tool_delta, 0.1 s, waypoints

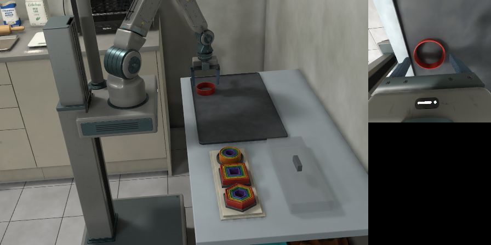R 46 896 1802, -1 100 0, 100 1 5, 100. Base. Camera 949, -3 52 85, 100 6 0

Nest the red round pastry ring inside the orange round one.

R500500521500500499500 B500500500
